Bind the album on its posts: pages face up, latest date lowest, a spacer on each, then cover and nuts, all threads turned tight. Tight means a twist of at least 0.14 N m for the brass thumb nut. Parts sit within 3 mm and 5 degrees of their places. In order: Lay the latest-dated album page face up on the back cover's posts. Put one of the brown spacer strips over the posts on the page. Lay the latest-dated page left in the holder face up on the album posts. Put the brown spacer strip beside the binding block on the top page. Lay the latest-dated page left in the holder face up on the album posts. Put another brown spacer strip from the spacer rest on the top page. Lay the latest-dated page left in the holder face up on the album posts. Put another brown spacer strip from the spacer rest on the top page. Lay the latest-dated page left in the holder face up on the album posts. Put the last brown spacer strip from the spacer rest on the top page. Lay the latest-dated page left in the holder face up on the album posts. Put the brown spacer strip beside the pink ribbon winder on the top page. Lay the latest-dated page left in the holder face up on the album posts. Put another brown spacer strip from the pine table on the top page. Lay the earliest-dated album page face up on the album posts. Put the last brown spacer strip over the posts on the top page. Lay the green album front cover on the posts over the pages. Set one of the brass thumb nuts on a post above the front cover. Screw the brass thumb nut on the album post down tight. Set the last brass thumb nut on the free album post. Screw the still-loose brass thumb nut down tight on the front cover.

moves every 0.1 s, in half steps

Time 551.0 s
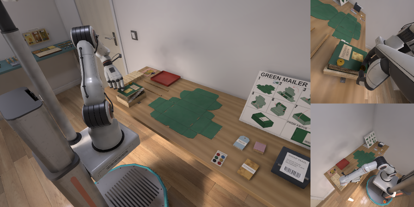C538 R421668515501600500540500409008t525546655i525586656m509564589r486560580l469560572e415555452

R498498500500604504500
R498496502500594504500
R498496502500578504500
R498496500500552504500
hold
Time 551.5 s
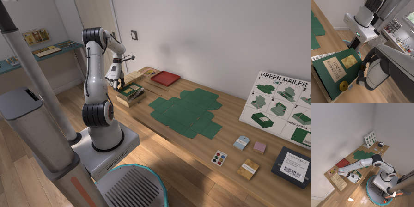C538 R421668515501600499465499406008t525546655i525586656m509564589r486560580l469560572e425558456

hold
R500496498502500502500
hold
Rt501507497r499501499
Rt500503499i500497499r500501500
R500496496500498500500t500499500i500500501r500499500
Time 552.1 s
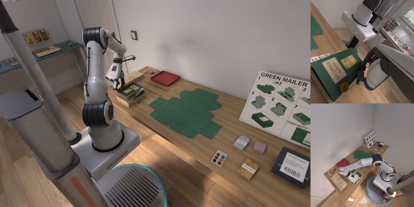C538 R421668516500600500464499407008t525546655i525586656m509564589r486561579l469560572e425557455

R500496496500492500500i500501500r500499500
R500496496500486500500t500499500i500502500
R500498496500470500500t500498499i500502499
R502498496502452500500t500498499i500503499
R502500496502432498500t500498500i500502500
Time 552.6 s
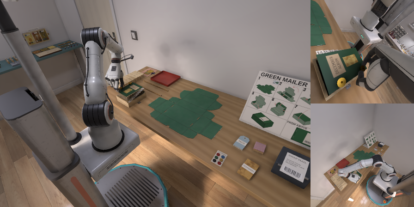C538 R421668515499600500486500401012t525543655i525588656m509564589r486560580l469560572e422557455

R501498494500412498500t500499500m500499503r500500502l500499502
R502498496500400498500i499501500m500499507r500500505
R503498496500396498500m500498507l500499502
R505498495500398498500i500501500m500499508r500500505l502497504
R506498497502400498500m500499508r500500505l501498504
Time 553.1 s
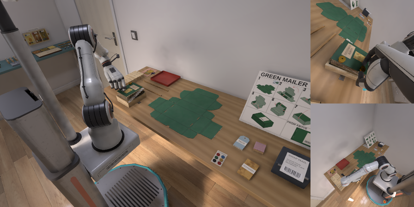C538 R422668514498600500569501428014t525541655i525590656m509562597r486559585l469558575e413551446

R504498498502398498500t500501500
R504498498502396498500r500500503l500500502
R504498498502398498500r500499502l501500502
R504498500502398498500l501500502
R504500500502400500500r500499502l501500502
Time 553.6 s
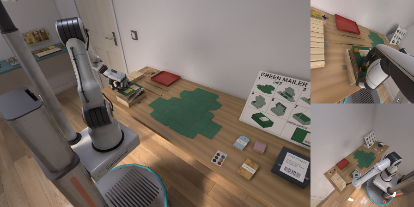C538 R423668515499600499599501516014t525541655i525591656m509562603r486559590l470556580e414540425

R504500500502400500500t499502500r500499502l500500502
R502500500502402500500l500500502
R500500500502404500500t499502499i499500501
R502500498502414502500t499501499i500496501m499500503r500499502l501499503
R502500498502432502500i501491501
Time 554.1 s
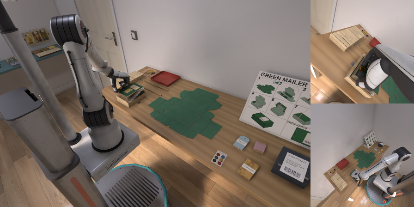C538 R423668516501600498549501587013t524542655i525590656m509562603r486557592l470556583e421535407

R502500500502448502500t500502499i500499500m500500502
R500500498502470502500t501504499i500500499m500500497r500501497l500501498
R502498498502494502500t501507498i500500498m500500495r500500496l501500496
R502498498500524502500r500500496l501501496
R502498498500544502500t500507498i500496498m500500495r500500496l501501496
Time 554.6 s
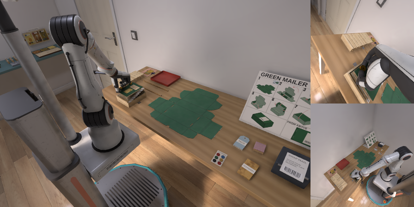C538 R423668515500600499533501594007t525545654i525586655m509561600r486557590l470556581e422535404

R502498500502564500500m500500496r499500496l501501496
R502496498500582500500i501496499m500500496r499500496
R502496498500592500500t501506498m500500496r500501496l500501497
R502498498498600498500t502507498i501496499m500500496r500501496l500501497
R500498498498604498500m500500496r500501496l500501497
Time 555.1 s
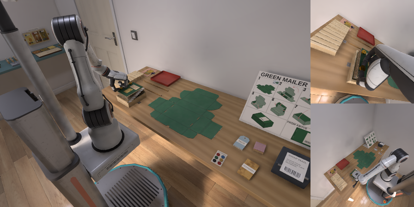C538 R423668515499600501589500546007t524545654i526585655m509562594r486558584l470558575e417537417

R498500498498606500500m500501496r499501497l500501497
R498500498498606500500r499502498
R498500498496606500500m500502498l500501499
R498498498496606502500r500502499l500501499
R498498498498606502500r500502499
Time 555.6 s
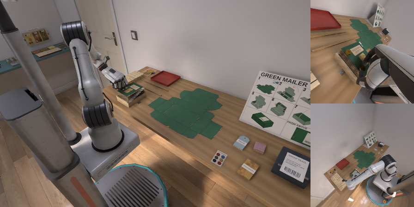C538 R422668514500600501587500451008t524546655i526586656m509564589r486559580l469559573e412547440

R498498500498608502500r500502499
R496500500498606502500
R498498500498604502500t501508497i500494498
R498498500500606504500
R498496500500598504500
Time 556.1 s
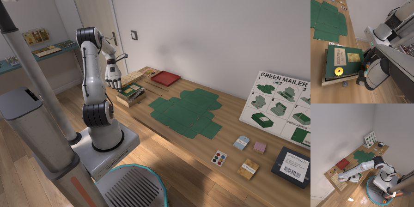C538 R421669515501600500506500400007t524546655i525586656m509564589r486561580l469560572e419557455

R498496500500580504500
R498496500500556502500
R500496498500528502500
hold
R500496498
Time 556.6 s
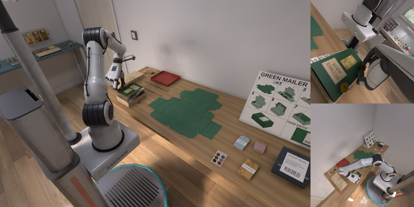C538 R421668515500600499464499407007t524546655i525586656m509564589r486561580l469560572e425557456

R500496498502500502500
hold
hold
Rt501504499i501497499
R500496496500496500500t500501500i500499500
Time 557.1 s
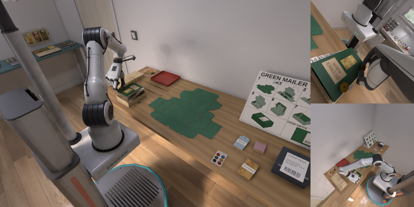C538 R421668515499600500464499407008t524546655i525586656m509564589r486561580l469560572e425557455

R500496496500490500500t500499500i500501500
R500498496500480500500t500499499i500502499
R500498496500462500500t500498499i500502499
R500498496502444500500t500498499i500503500
R502498496502424498500t500497500
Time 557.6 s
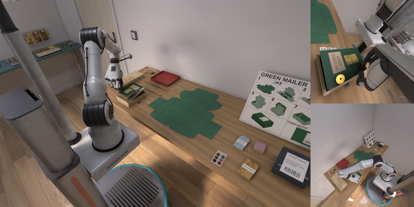C538 R421668515499600500499500400012t524543655i525589656m509564589r486561580l469560572e422557455

R503498494500406498500t500498500
R503498496500400498500t500499500
R503498496500398498500m500499506r500500504l500499502
R504498498502398498500t500501500i499501500m500498510r500499506l501497508
R506498497502396498500m500498511r500498504l501498505
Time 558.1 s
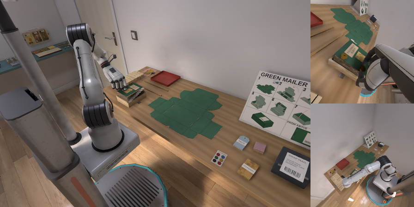C538 R422668515498600500580501440013t524542655i525590656m509562597r486560584l469557577e413550445

R506498497502396498500r500499503
R504498498502398498500m500500503r500499503l500500502
R504498500502400498500
R504500500502398498500r500500503l500500502
R504500500502398500500r500499502l501500502
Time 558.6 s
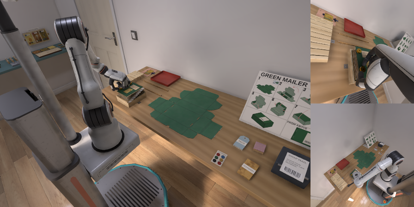C538 R423668515500600499595501532014t524541655i525591656m509561601r486559588l469557580e415540424

R504500500502398500500r500499502
R502500500502402500500t500502499i500500501l501499501
R500500500502408502500t500501499i500499501m500500504r500499504l501499504
R500500500502420502500i501494501r500499504
R500500498502438502500i500496501
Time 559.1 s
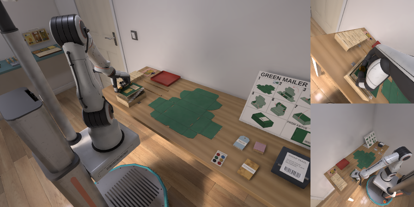C538 R423668516501600499539501592012t525541655i525588656m509561605r486557593l470556585e422535406

R500500498502458502500t500503499i500499499m500501500r499500500l500500499
R502500500502480502500t500505498i500499498m500500496r500500496l500500496
R502500500502506502500t500509498i501495498m500500495l501500496
R502498498500532502500m500500495r500500496l501501496
R502496498500552502500m500500495r500500496l501501496
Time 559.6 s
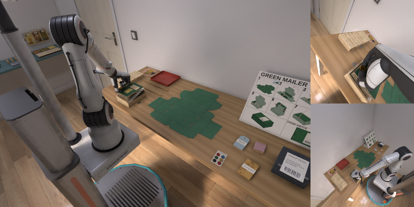C538 R423668515500600499541501591007t524545654i526585655m509562599r486557589l470556580e422535405

R504498498500570500500t501507498m500500496r500500496
R504498498500586500500i500496499m500500496r500501496l500501497
R502498498500596500500m500500496r500501496l500501497
R502498498498602498500m500500496r500501496l500501497
R500498496498606498500i501496498m500500496r499501496l500501497
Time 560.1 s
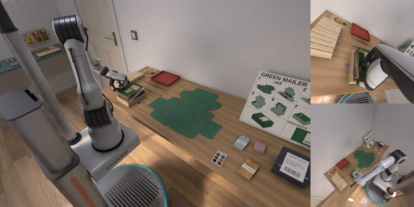C538 R423668515500600501596500529007t524545655i525585656m509562593r486558582l470558575e417538419

R498498496498606500500m500501497l500501497
R498498498498606502500r499502498l500501498
R498498498496606502500m500502498
R498498498496606502500r500502499
R496498498498608500500r500502499
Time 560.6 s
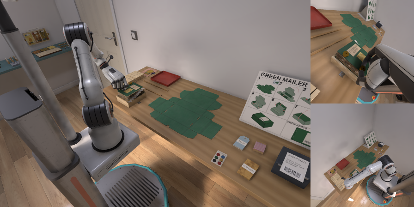C538 R422668514500600501577500436008t524545655i526585656m509564589r486560580l469559572e412548442

R496498498498606500500
R496498500498606502500
R496498500500606504500
R498496502500604504500
R498496502500592504500
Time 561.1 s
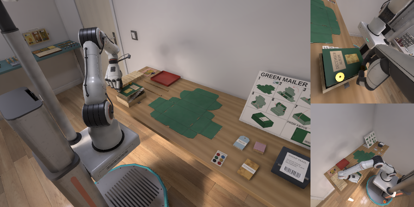C538 R421668515501600500490500400008t524546654i526585656m509564589r486561579l469559572e420557455

R498496500500572502500
R500496498500544502500
hold
R500494498
R500496498502500502500
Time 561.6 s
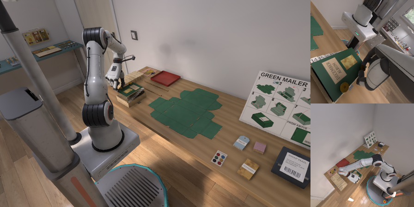C538 R421668515500600499464499407008t524546654i526585656m509564589r486561579l469559572e425557455

R500496498
hold
Rt502506498i501496498
Rt501502499i500498499
R500496496500498500500t500499500i500501500
R500498496500492500500
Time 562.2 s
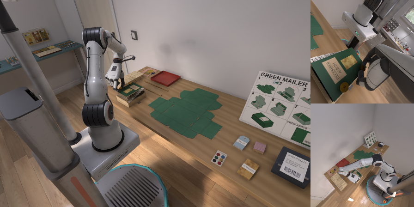C538 R421668515500600500466500406010t524544655i525586656m509564589r486561579l469559572e425557455

R500498496500484500500t500498500i500502500
R500498496500466500500t500498500i500502500
R500498496500448500500t500497500i500503500
R502498496502428498500
R503498494502408498500t500499500i499502500m500499505r500498503l501498503
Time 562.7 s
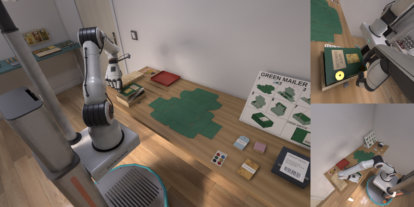C538 R421668515499600500513501401014t524541655i525590656m509564589r486561579l469559572e420557455

R503498494500398498500t500501500m500499508r500499505l500499505
R503498496500398498500m500499508r500499505l500499504
R506498497500398498500m500499508r500496505l501497504
R506498497500398498500m500499506r500497505l502497504
R506498497502398498500m500500503
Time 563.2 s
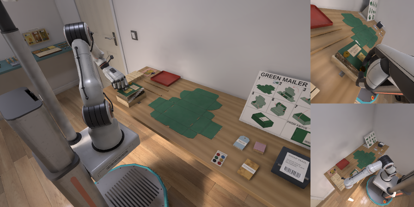C538 R422668514499600499589501454014t524541655i525591656m509562601r486556588l470555580e412548442

R506500497502398498500m500500501
R504500498502398498500t500501499i500500501r500501502l500501502
R504500500502396498500
R504500500502398500500
R504500500502398500500t499503499i500501501
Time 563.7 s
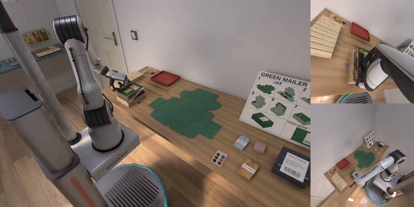C538 R423668515500600499588501547014t525541655i525590656m509562602r486557590l470556582e416538420

R502500500502402502500
R500502500502406502500t500502499i500500501m500500504r500500503l501500503
R500502500502418502500t500501500i501494501
R502500500502436502500i500497500
R502500500502452502500t500503499i500499499m500500499r500500499l500500499
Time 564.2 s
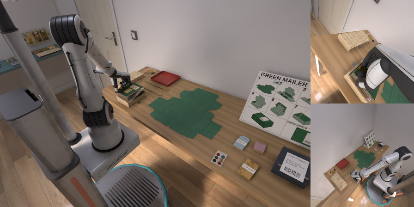C538 R423668516501600499533501594012t525541655i525587656m509561605r486557593l470555585e422535405

R502500498502474502500t500506498i500499498m500500496r500500496l500500496
R502500498500500502500t500507498i500497498m500499495l501500496
R502498498500528502500t500506498m500500495r500500496l501501496
R502498500502548502500t500506498i500496499m500500495r500500496l501501496
R502498498502568500500i501496499m500500495r500500496
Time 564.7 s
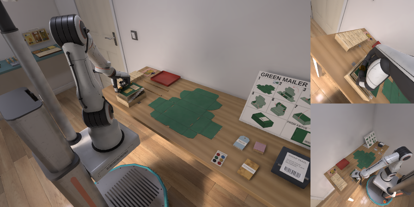C538 R423668515499600500550500587008t524544654i525586655m509561598r486557587l470556579e422535405

R502498498500584500500t501506498i501496499m500500496r500501496l500501497
R502498498498594500500m500500496r500501496l500501497
R502498496498602500500t501507498i500496499m500500496r499501496l500501497
R500498496498604498500t501508498m500501496r499501496l500501497
R498498496496604500500m500501497
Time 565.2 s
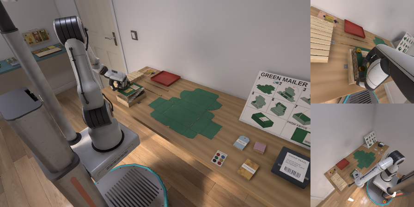C538 R423668514500600501599500514008t524544655i525586656m509562591r486559581l469558574e415539422

R498500498496606500500m500502498r500502498l500501498
R498500498496606500500m500502498l500501499
R498500498498604502500r500502499
R498498498498604502500
R496498498498606502500
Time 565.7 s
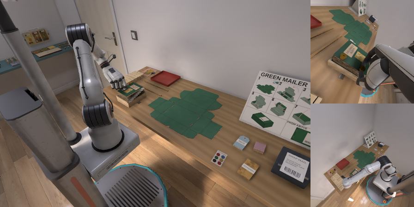C538 R422668514501600501566500425009t524545655i525586656m509564589r486561580l469559572e412550445

R496500500498606504500
R496500500498606504500
R498498502500604504500
R498496502500594504500
R498496500500578504500
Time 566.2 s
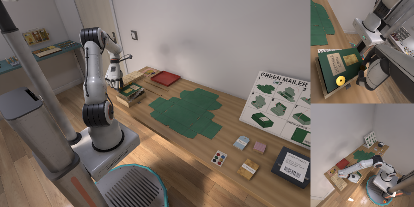C538 R421668515501600499479499402009t524545655i525586656m509564589r486561580l469559572e422557456

R498496500500552504500
hold
R500496498502504502500
hold
hold
Rt501503499i501498499
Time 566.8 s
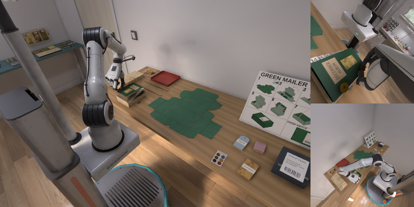C538 R421668515500600499464499407009t524545655i525586656m509564589r486561580l469559572e425557455

Rt500499500i500500501
R502498496500492500500i500501500
R502498496500484500500t500498500i500502500
R500498496500470500500t500498499i500502499
R500498496502452500500t500498500i499502500
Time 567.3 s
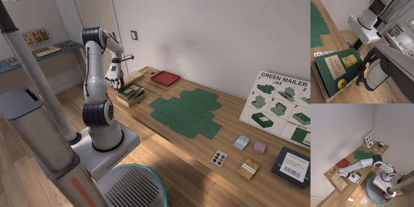C538 R421668515499600500481500402013t524542655i525589656m509564589r486561580l469559572e423557455

R502500496502432500500t500499500i499502500m500499503r500499502l500499502
R503500494500412498500m500499508r500496504l500500504
R503498496500400498500m500499508r500497508l501497507
R503498496500398498500m500499508r500499507
R505498495500398498500i500501501l501498504
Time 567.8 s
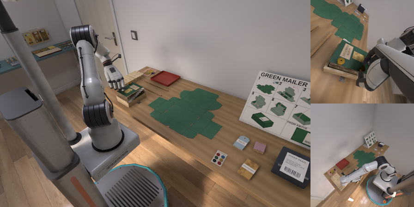C538 R421668514499600500562501421014t524542655i525590656m509562599r486557588l469556580e414553449

R506498497502400498500
R506498499502398498500
R506500499502398498500
R506500499502398498500t500501499
R504500500502400498500t500502499
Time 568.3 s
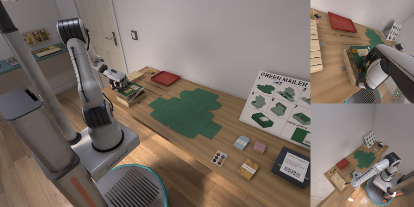C538 R423668515500600499600501506015t525541655i525591656m509562600r486558589l469556581e413542430

R504500500502398500500
R502500500502398500500i499501500
R502500500502400500500t499503499
R502502500502404502500
R502500500502416502500t499501499i500495500m499500505r500499505l501499504
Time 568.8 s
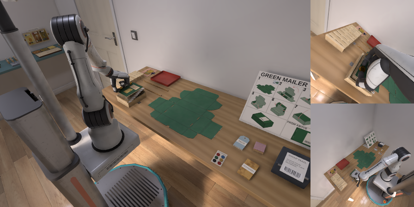C538 R423668516500600499555501584014t524542655i525591656m509562600r486558589l469556581e421536409

R500500500502432502500i501490501
R500500500502450502500t500502500i500499500
R502500498502472502500t501504499i500501499m500500498r500501498l500501498
R502500498500494502500t501507498i500500498m500500495r500500496l501500496
R502498498500522502500r500500496l501501496
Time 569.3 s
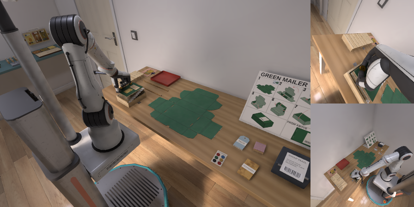C538 R423668516500600499529501596009t525544654i525587655m509562601r486557590l470556581e422535404

R502498500500544502500t500507498i500496499m500500495r500500496l501501496
R504498500502566500500m500500496r500500496l501501496
R502498500500582500500t501507498i501496499m500500496r500501496
R502496498500592500500m500500496r500501496l500501497
R500498498500600500500m500500496r499501496l500501497
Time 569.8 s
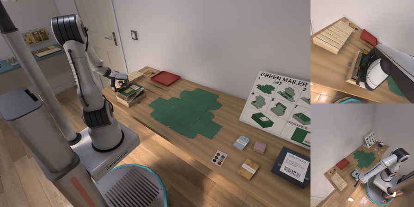C538 R423668515499600501584500555007t524545654i526585655m509562594r486558584l470557576e419536412

R500498498498606500500i500497499m500500496r499501496l500501497
R500498498496606500500m500501496l500501497
R500498498496606500500r500502498
R498500498498608500500m500502498r500502498l500501499
R498500500498606500500t502508498l500501499
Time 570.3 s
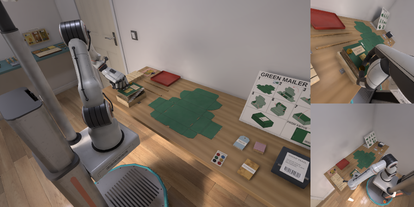C538 R422668514500600501591500459008t523545654i525585655m509564589r486560580l469559573e412545435

R498500500498606500500r499502499
R498500500498606502500
R498500500498606502500t503507497
R498498502498606504500
R498498502498608504500
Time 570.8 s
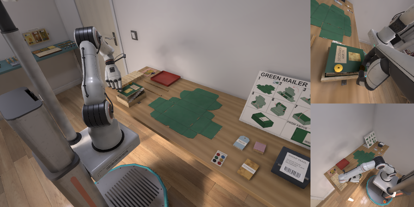C538 R421668515501600500517500401008t524546655i525586656m509564589r485561580l469560572e417555453

R500498502500598502500
R500496500500582502500
R500496498500558504500
R502496498500530504500
R502496496502508502500
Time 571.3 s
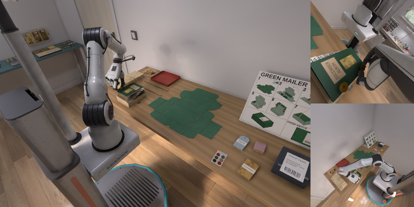C538 R421668515500600499464499407008t524546654i525586656m509564589r485561580l469560572e425557456

hold
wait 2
Rt501504498i500498499
Rt500501500i500499500
Rt500499500i500501500
Rt500498500i500502500
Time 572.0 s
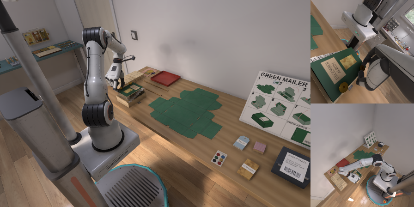C538 R421668515500600500464500407010t524544655i525586656m509564589r485561580l469560572e425557455

Ri500503500
R500498498t501498500i500503500
Rt500495500i499505500m500499505r500499502l500499502
Rt500496500m500498510r500500505l501497507
Rt500498500m500497511r500498505l501498505
